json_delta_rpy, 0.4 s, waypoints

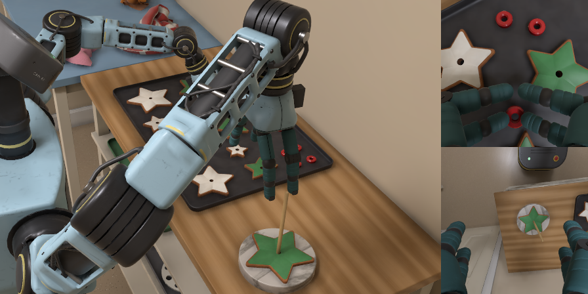R 399 -257 370, 0 0 -100, 0 100 0, 112, tips 19 -66 131, 19 66 131, -19 66 131, -19 -66 131. L 596 372 28, 42 -20 -88, -44 -90 0, 3, tips 19 11 107, 19 -9 107, -19 -13 109, -19 15 109. Base. Camera 73 -852 912, 31 73 -61, 93 -37 4

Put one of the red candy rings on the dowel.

{"right": {"position": {"x": -0.1, "y": -0.2, "z": 0.0}, "rotation": {"roll": 0.1, "pitch": 0.0, "yaw": 0.0}}, "left": {"position": {"x": -10.7, "y": -86.4, "z": 55.0}, "rotation": {"roll": 0.0, "pitch": 0.0, "yaw": -0.9}, "grip": 0.00, "thumb": {"thumb_x": 0.0, "thumb_y": -1.8, "thumb_z": -0.6}, "index": {"index_x": 0.0, "index_y": 2.0, "index_z": -0.7}, "middle": {"middle_x": 0.0, "middle_y": 6.3, "middle_z": -3.1}, "ring": {"ring_x": 0.0, "ring_y": -7.0, "ring_z": -4.0}}, "base": {"forward": 0.0, "left": -0.1, "turn_left": 0.0}}
